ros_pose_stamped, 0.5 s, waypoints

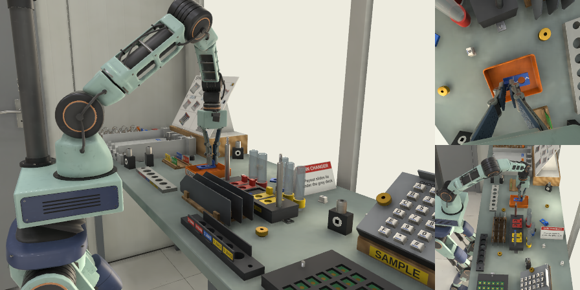R 486 240 61, 0 0 -100, -100 -2 0, 11. Base. Camera -27 -887 383, 42 88 -21, 90 -43 0
pose: {position: {x: 0.4859, y: 0.2403, z: 0.0610}, orientation: {x: 0.715, y: -0.700, z: 0.000, w: 0.002}}
gripper: {position: 0.0108}
base: {forward: 0.0000, left: 0.0000, turn_left: 0.000}

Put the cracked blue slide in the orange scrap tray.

pose: {position: {x: 0.4855, y: 0.2396, z: 0.0331}, orientation: {x: 0.715, y: -0.699, z: 0.001, w: 0.001}}
gripper: {position: 0.0004}
base: {forward: -0.0001, left: 0.0000, turn_left: 0.000}
